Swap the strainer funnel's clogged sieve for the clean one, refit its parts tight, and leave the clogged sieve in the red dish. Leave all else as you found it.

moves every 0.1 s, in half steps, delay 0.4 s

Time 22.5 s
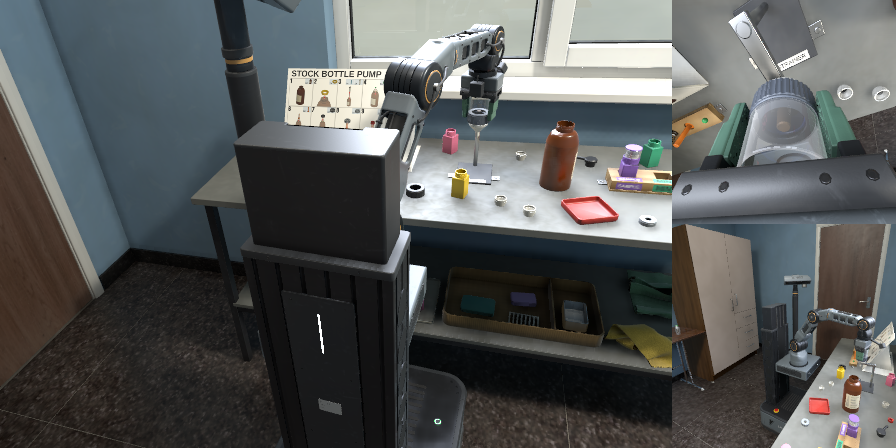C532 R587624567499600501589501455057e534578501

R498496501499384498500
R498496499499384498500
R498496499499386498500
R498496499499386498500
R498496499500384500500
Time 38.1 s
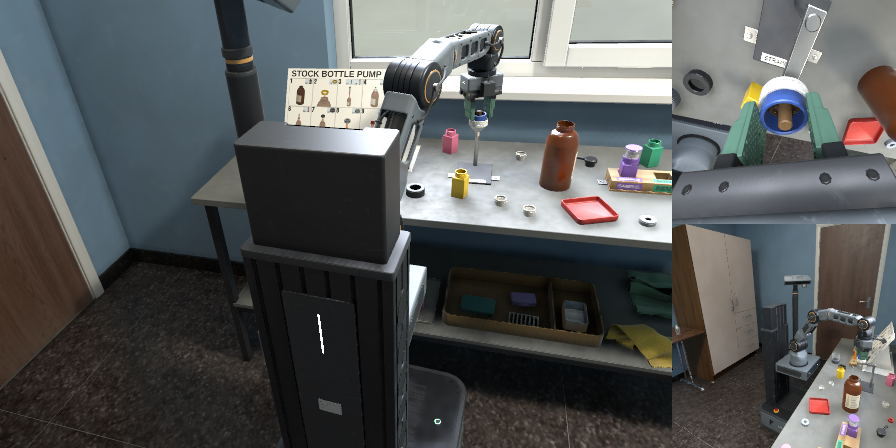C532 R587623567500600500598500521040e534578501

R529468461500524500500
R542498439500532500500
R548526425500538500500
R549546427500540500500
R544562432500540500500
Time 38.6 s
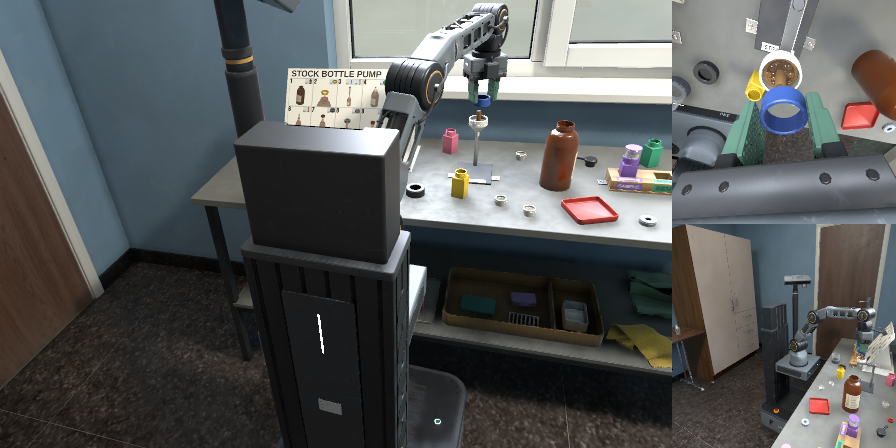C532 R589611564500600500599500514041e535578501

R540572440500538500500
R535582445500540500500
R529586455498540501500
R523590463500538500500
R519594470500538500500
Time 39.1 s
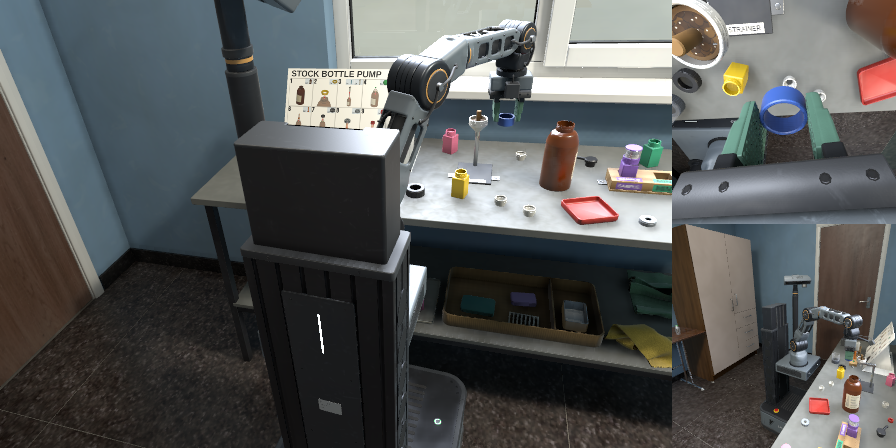C532 R600621546500600500598500480041e535575492

R515600477500540500500
R510602485499540498500
R506594490499532498500
R501578498500522500500
R500558500500512500500
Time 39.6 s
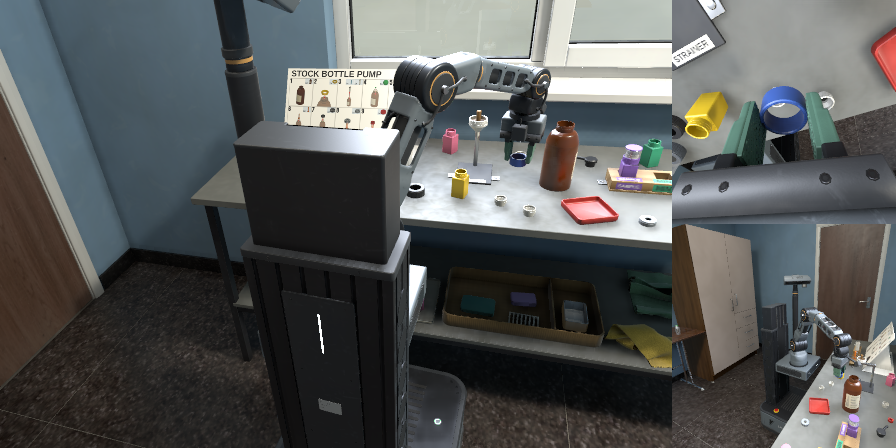C532 R607644535499600500585501447041e538575489

R500538500
R500520500
R500508500
R500504500500500500520
hold
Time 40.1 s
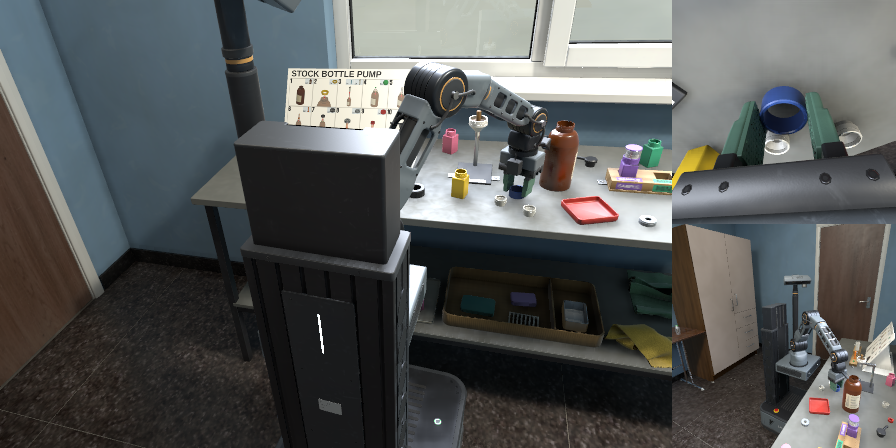C532 R608665534500600500571500430041e544579491

hold
hold
hold
hold
hold
hold
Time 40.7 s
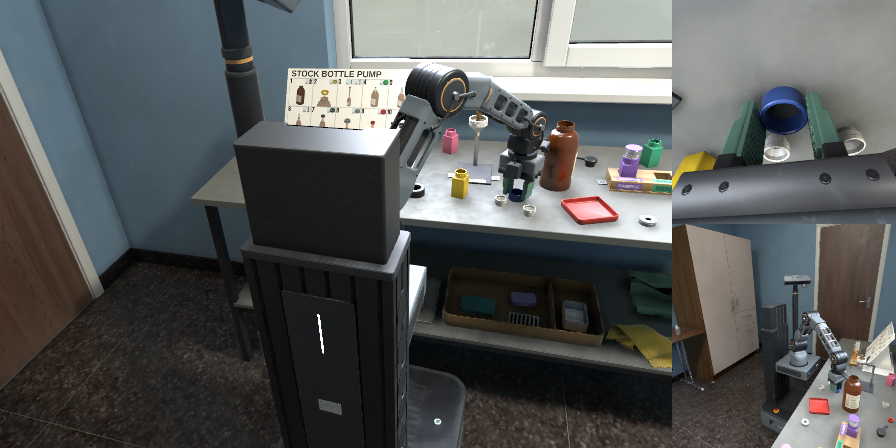C532 R608667534500600500571500430046e545579492

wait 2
R500488500
R500474500500500500474
R498450501500498500500
R499428502
R498408507500496500500
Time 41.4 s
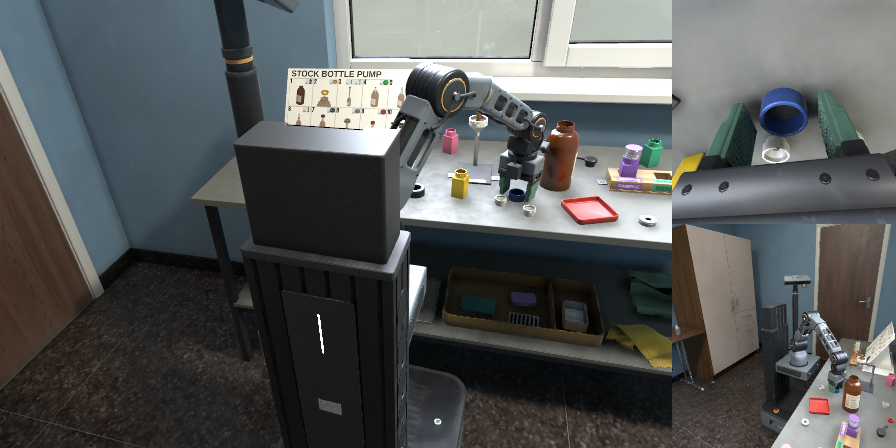C532 R608667534500600500571500430061e545579492

R494398510
R490392517500496500500
R485396523500496500500
R480398532500496500500
R473402540501496502500
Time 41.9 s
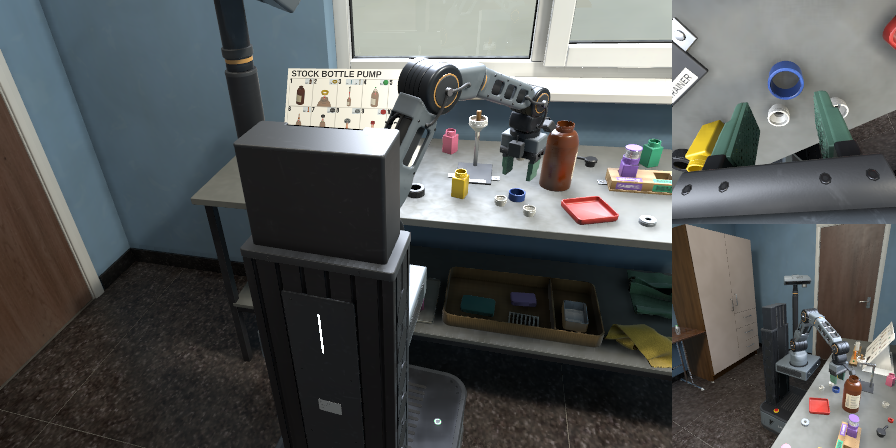C532 R607649535500600500573500431049e541576490

R468412550501496502500
R460424560500496500500
R452440575500496500500
R447460580500496500500
R449492580500496500500
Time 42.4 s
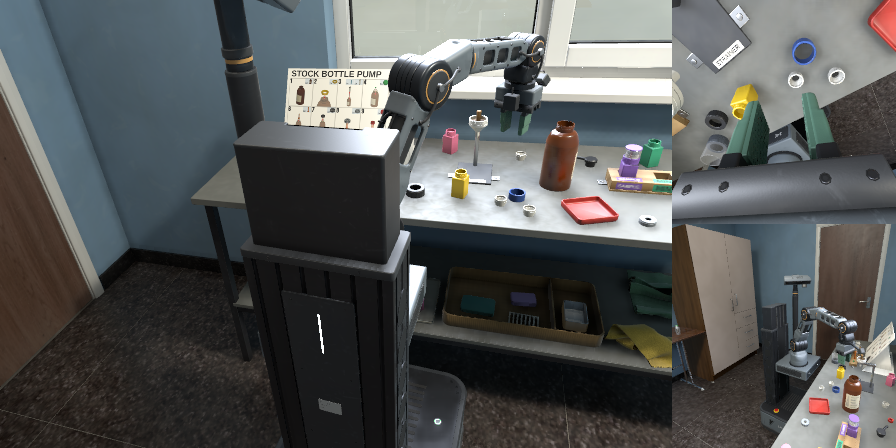C532 R602622543500600500575500434035e536574489

R453520571
R469546548501498502500
R485556523
R497550505500498500500
R498534501
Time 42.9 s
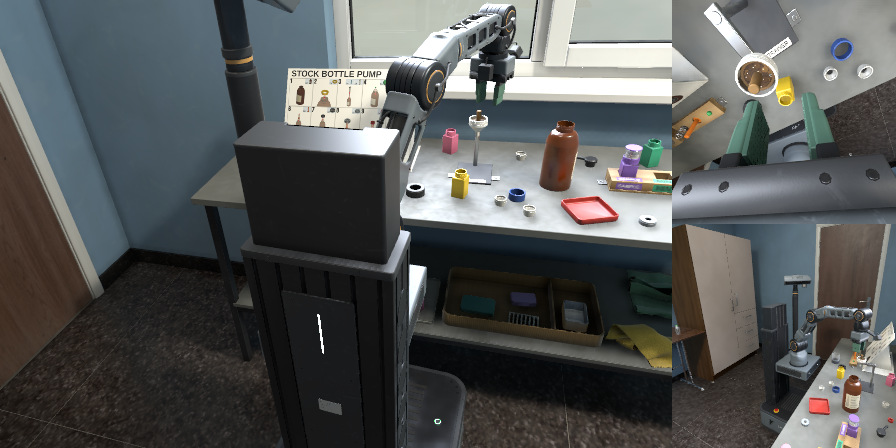C532 R590612562500600500577500437035e535577498

R500516500
hold
hold
hold
R499500498500500500466
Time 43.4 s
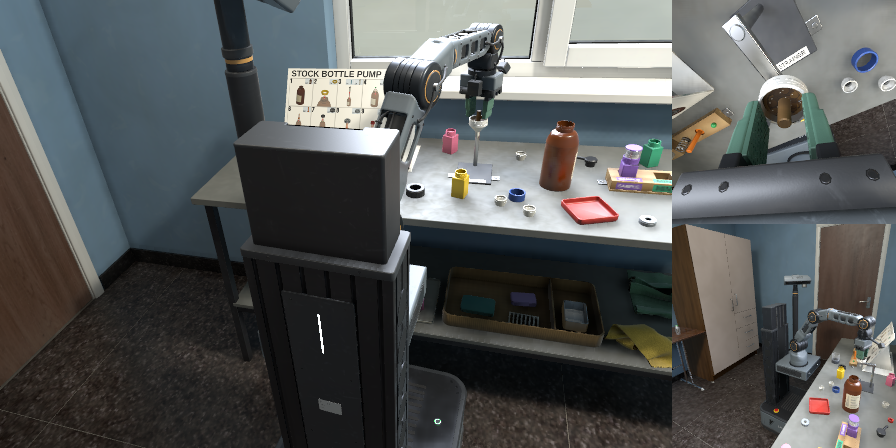C532 R587623567500600500578500438035e534578501

hold
hold
hold
hold
hold
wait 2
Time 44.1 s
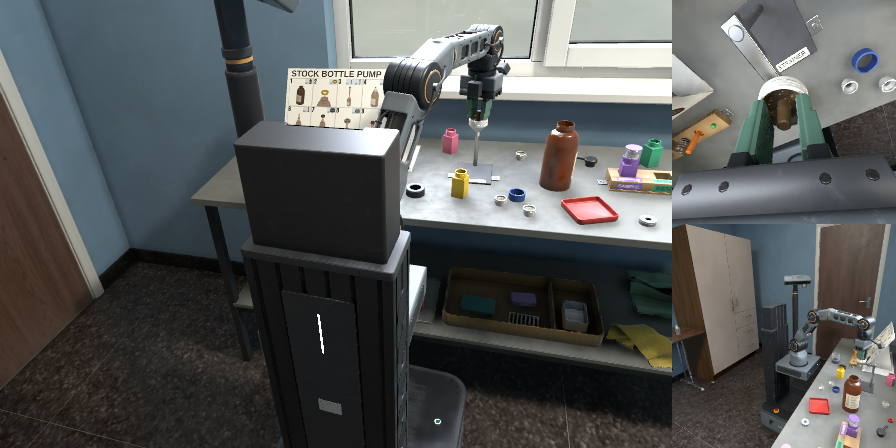C532 R587624567500600500578500438020e534578501

R500494500
R500486500
R502474499
R502464499500502500500
R513462488500506500500
R533468470500510500500
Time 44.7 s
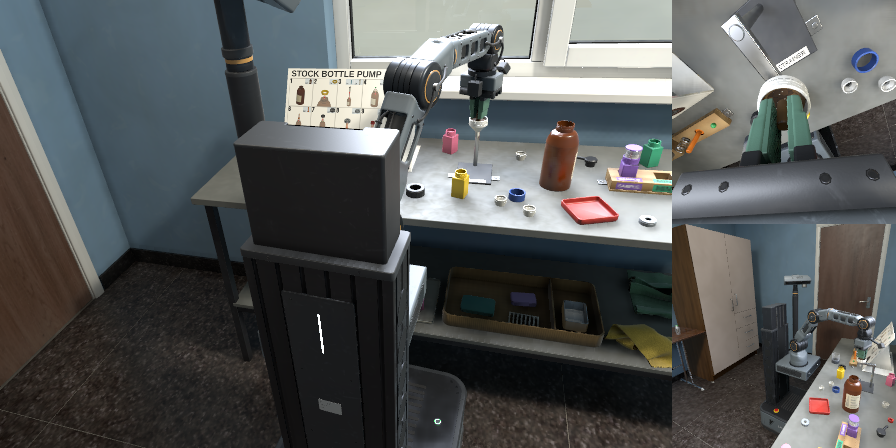C532 R587623567500600500578500438011e534578501

R555480450500514500500
R568492436500516500500
R575504430500518500500
R578514427500518500500
R578522427500518500500
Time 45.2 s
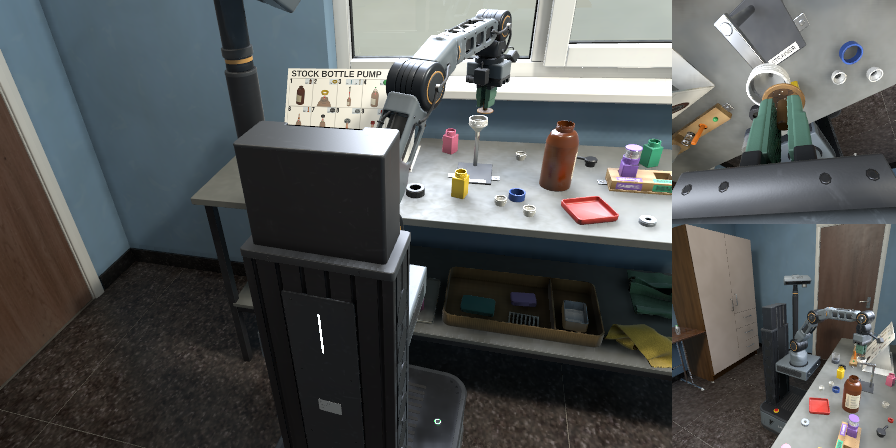C532 R591614562500600500575500434011e535578500

R574526428500518500500
R574532428500518500500
R575536430499518498500
R573542433498518499500
R569546434498518501500
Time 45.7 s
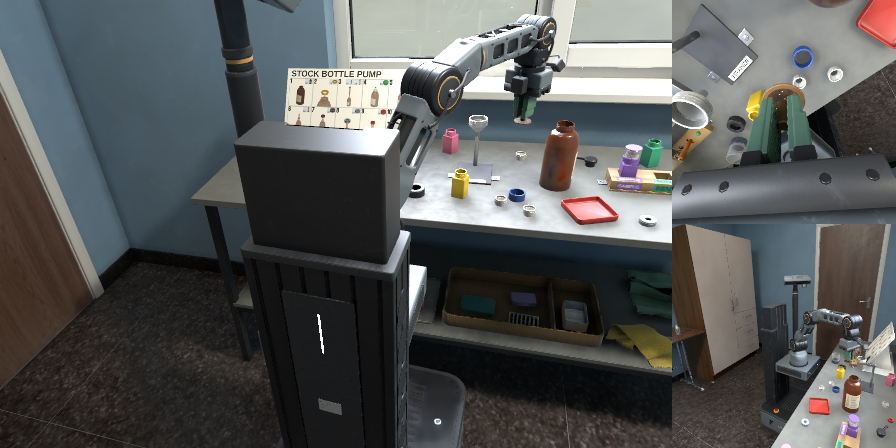C532 R611617543500600501563501423011e542579494

R568554436500518500500
R565560439500520500500
R558568445499520498500
R551578451499518498500
R539580461499516498500
